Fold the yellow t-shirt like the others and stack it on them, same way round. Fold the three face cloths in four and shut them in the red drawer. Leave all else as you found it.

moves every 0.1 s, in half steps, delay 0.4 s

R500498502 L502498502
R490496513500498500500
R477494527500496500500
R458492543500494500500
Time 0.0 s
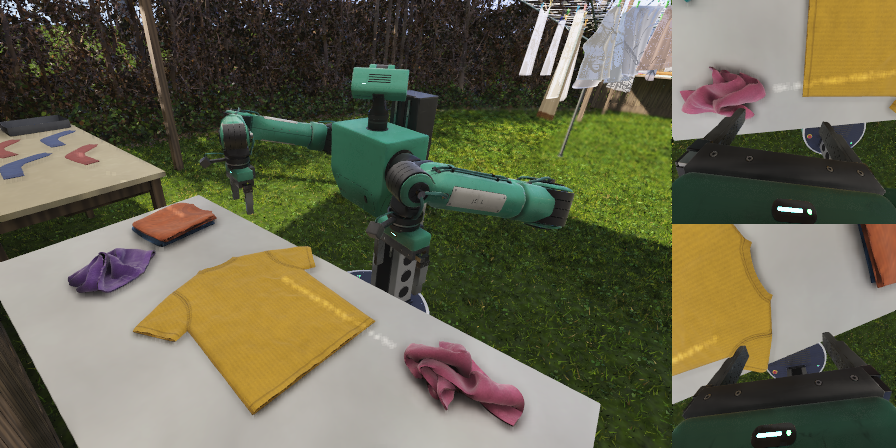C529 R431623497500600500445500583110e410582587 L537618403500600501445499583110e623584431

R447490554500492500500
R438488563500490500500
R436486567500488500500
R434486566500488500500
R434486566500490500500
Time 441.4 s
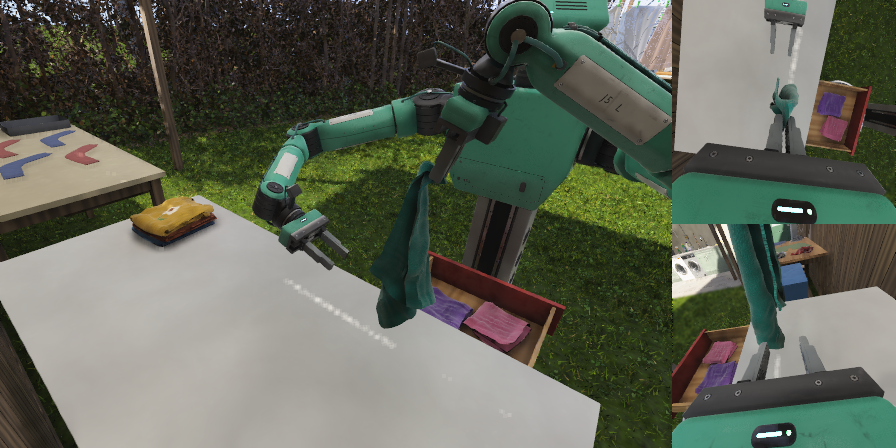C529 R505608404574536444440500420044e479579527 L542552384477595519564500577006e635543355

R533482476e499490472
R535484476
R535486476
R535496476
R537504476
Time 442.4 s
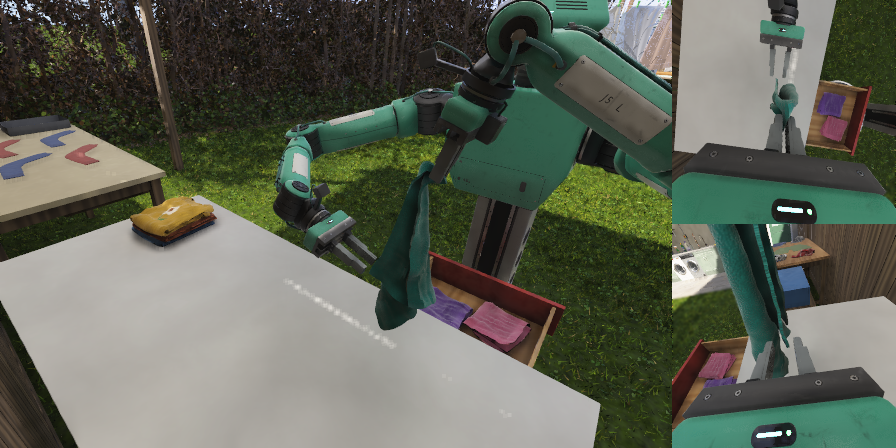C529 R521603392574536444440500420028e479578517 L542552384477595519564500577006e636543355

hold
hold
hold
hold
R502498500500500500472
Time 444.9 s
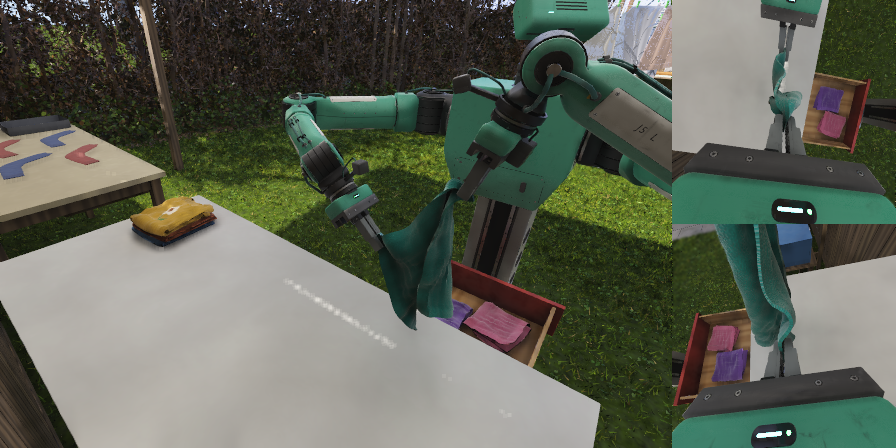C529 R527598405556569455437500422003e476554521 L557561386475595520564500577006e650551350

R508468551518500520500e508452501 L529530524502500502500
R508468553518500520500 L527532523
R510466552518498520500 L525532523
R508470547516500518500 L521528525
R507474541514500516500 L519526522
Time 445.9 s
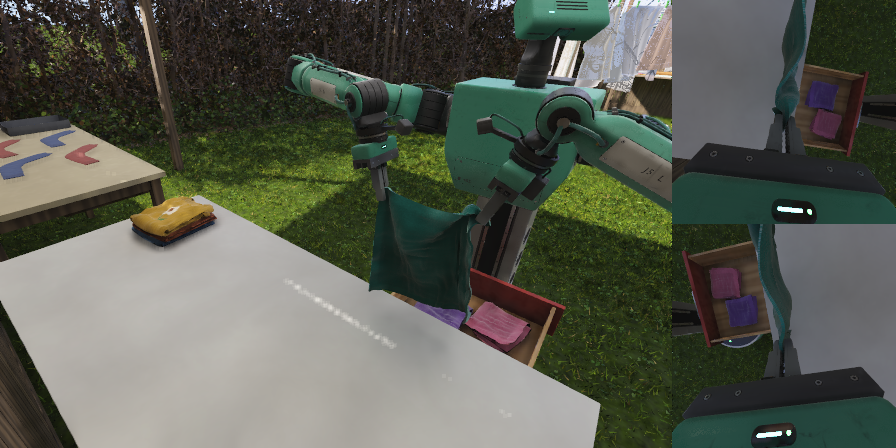C529 R530583432521596483436500423003e479530526 L572579397474594522564500577006e664563348

hold
hold
hold
R502498500
hold
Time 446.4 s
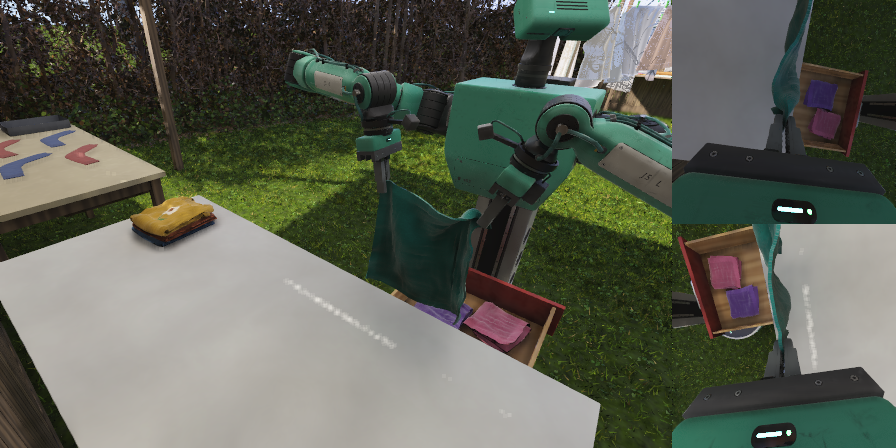C529 R530581435516598486436500423003e480528526 L574581398474594522564500577006e665564348

L502500502
hold
hold
hold
hold
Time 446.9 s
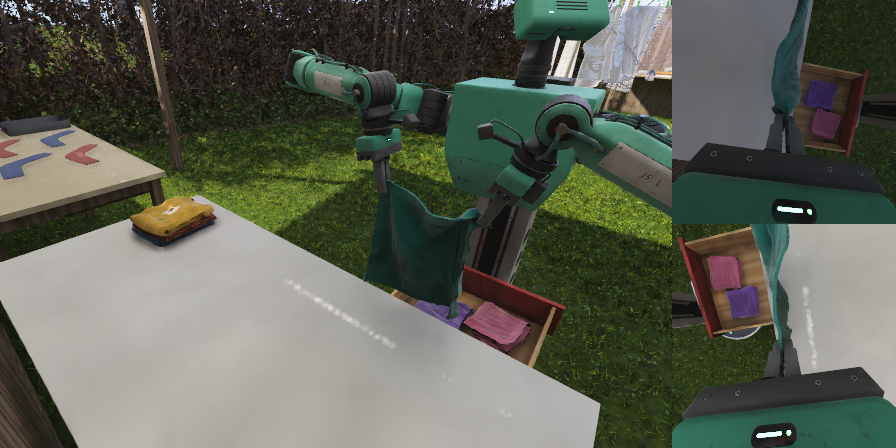C529 R530581435516598486436500423003e480528526 L574581399474594522564500577006e665564348

hold
hold
hold
hold
hold
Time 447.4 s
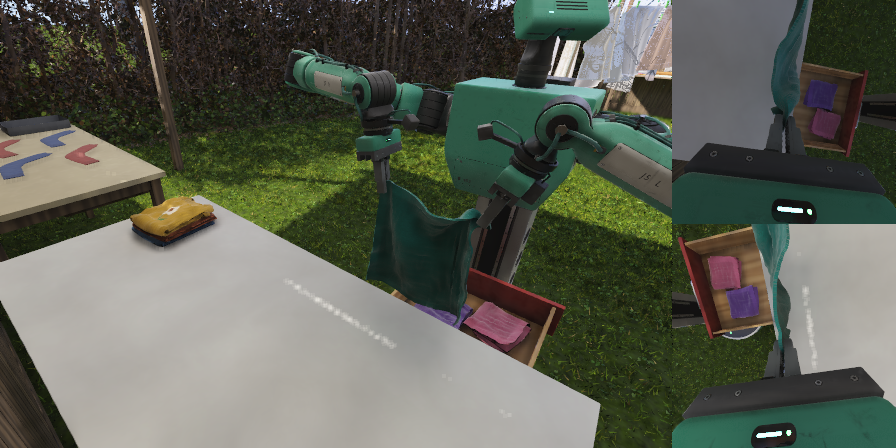C529 R530581435516598486436500423003e480528526 L574581399474594522564500577006e665564348

hold
hold
hold
hold
hold
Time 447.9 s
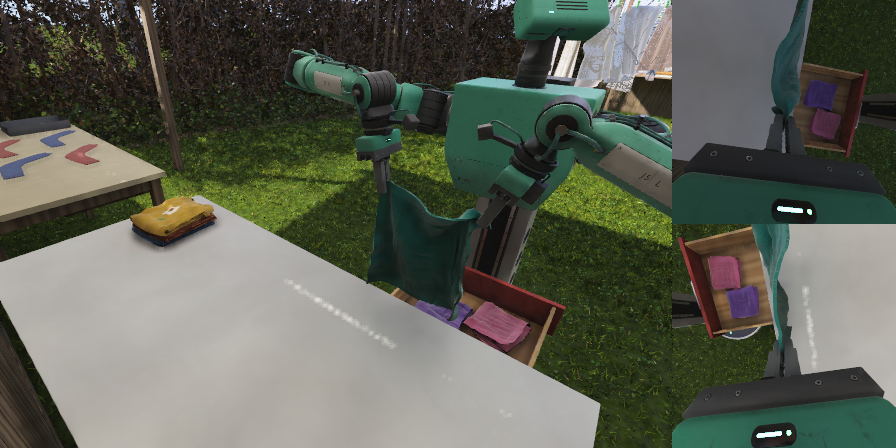C529 R530581435516598486436500423003e480528526 L573581399474594522564500577006e665564348

hold
hold
hold
hold
hold
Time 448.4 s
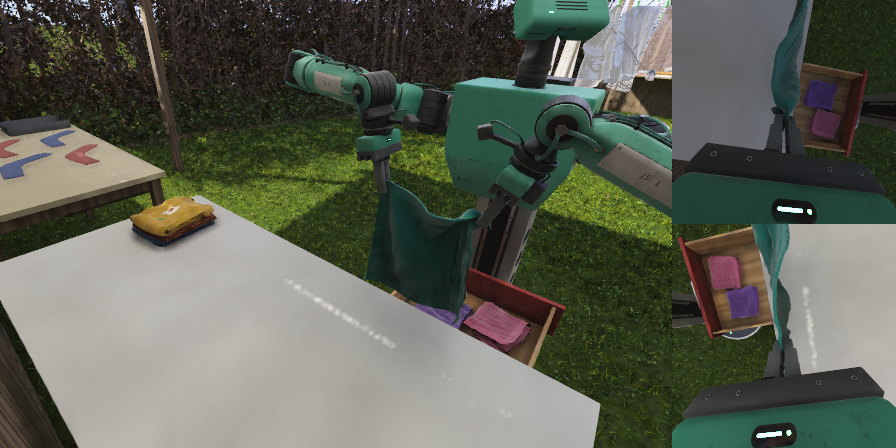C529 R530581435516598486436500423003e480528526 L573581399474594522564500577006e665564348

hold
hold
hold
hold
hold
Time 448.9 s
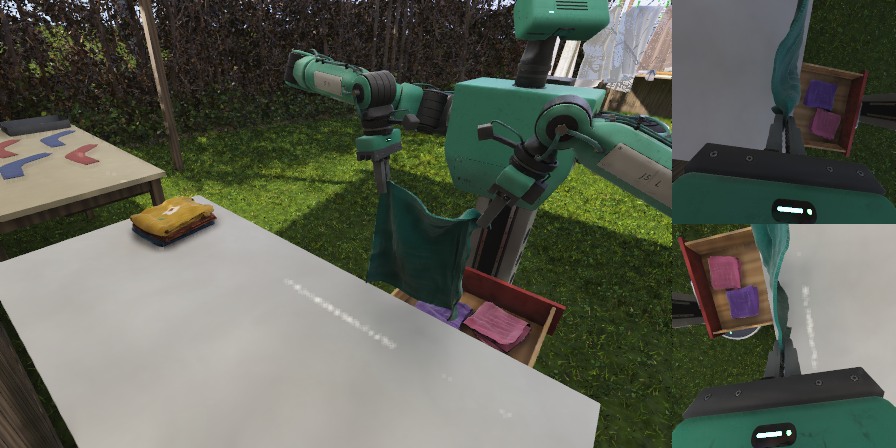C529 R530581435516598486436500423003e480528526 L574581399474594522564500577006e665564348

hold
hold
hold
hold
hold
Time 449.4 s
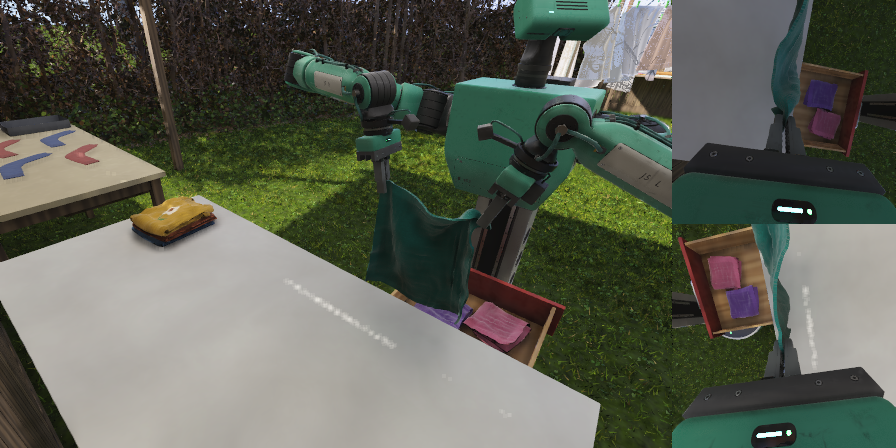C529 R530581435516598486436500423003e480528526 L574581399474594522564500577006e665564348

hold
hold
hold
hold
hold
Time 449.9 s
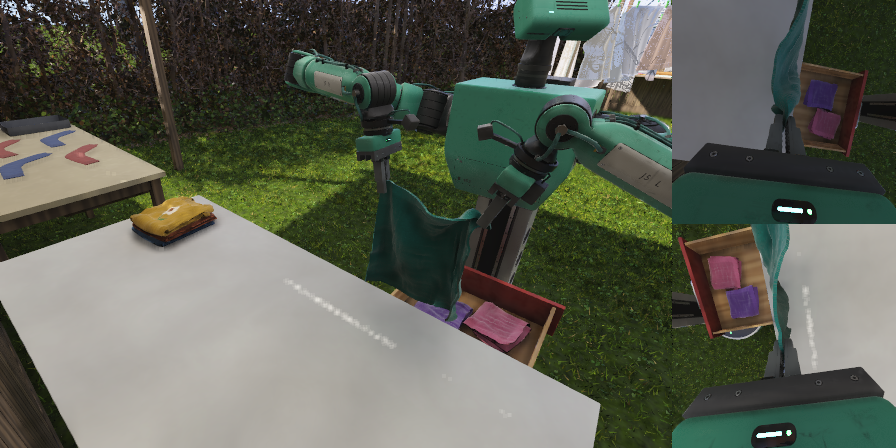C529 R530581435516598486436500423003e480528526 L574581399474594522564500577006e665564348

hold
hold
hold
hold
hold
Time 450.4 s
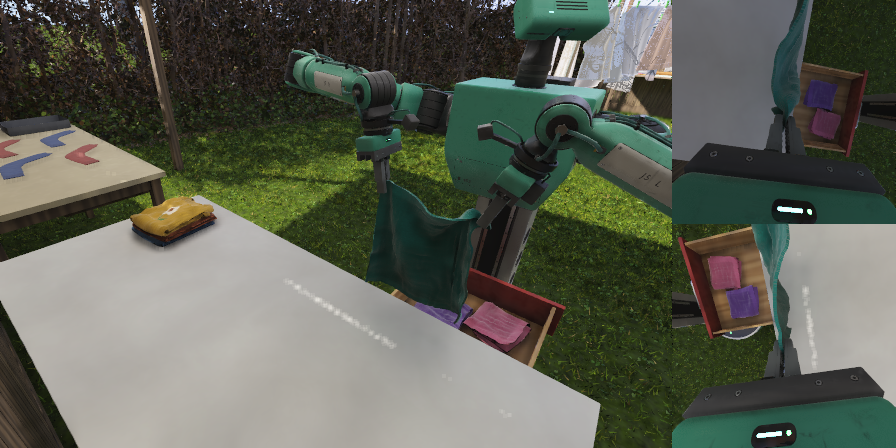C529 R530581435516598486436500423003e480528526 L574581399474594522564500577006e665564348

hold
hold
hold
hold
hold
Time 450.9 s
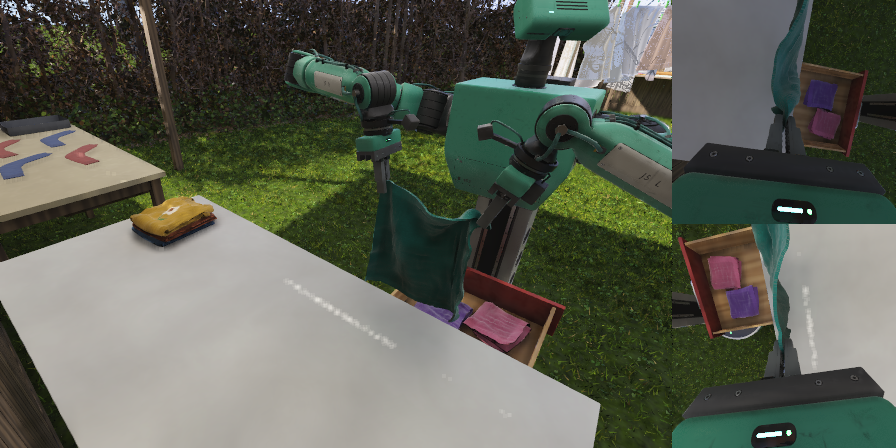C529 R530581435516598486436500423003e480528526 L574581399474594522564500577006e665564348

hold
hold
hold
hold
hold
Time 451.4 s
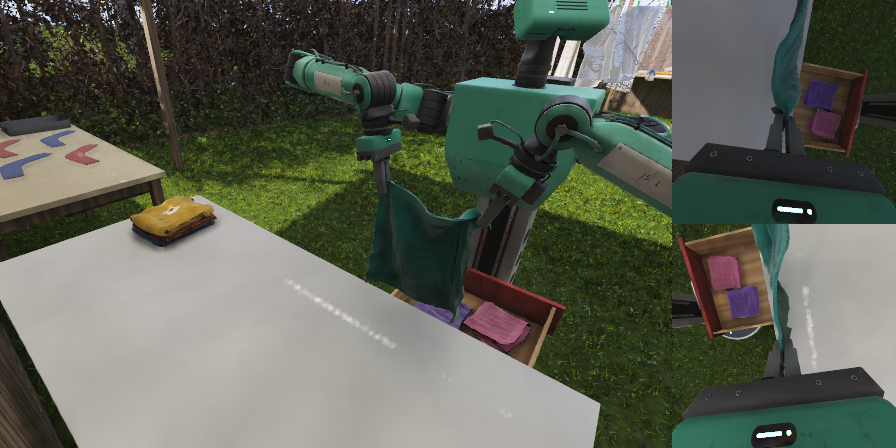C529 R530581435516598486436500423003e480528526 L573581399474594522564500577006e665564348

hold
R502498502 L502498500502496500500
L504498500506488499500
R500498504 L506498501510482497500
R500498504 L506498499512476497500
R500498504 L504498498512470497500
